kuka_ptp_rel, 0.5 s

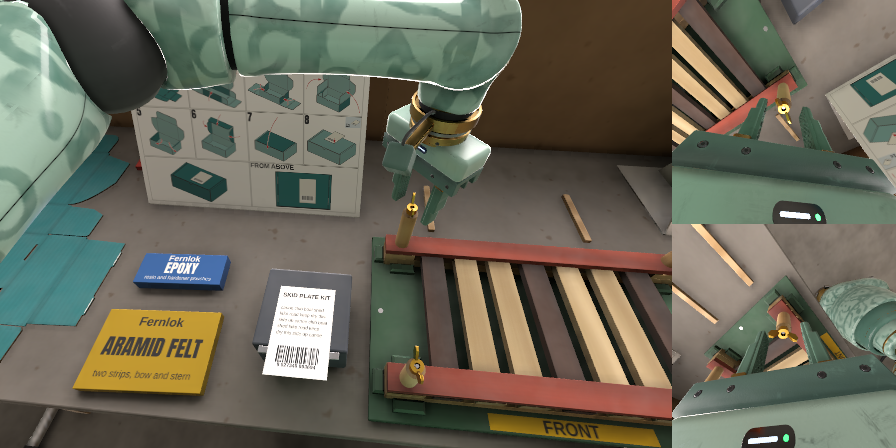R joints 99 115 -89 132 125 -108 -11, 267 -483 937, 1 0 -100, -89 46 0, 46. L joints 111 -3 -97 78 134 -104 65, 471 -76 968, 0 2 -100, 74 68 1, 46. Torso joints 266. Base. Head 5 52. Camera 171 6 1294, 61 5 -79, 9 -100 0

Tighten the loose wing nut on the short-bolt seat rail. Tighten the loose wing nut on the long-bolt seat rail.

R: PTP_REL {A1 -2.29, A2 0.08, A3 1.26, A4 0.21, A5 -0.92, A6 1.69, A7 10.55}
R: GRIP(0.0)
L: PTP_REL {A1 -2.29, A2 0.27, A3 2.53, A4 0.23, A5 -1.60, A6 -2.62, A7 -9.67}
L: GRIP(0.0)
SET_torso({t1 1.3})
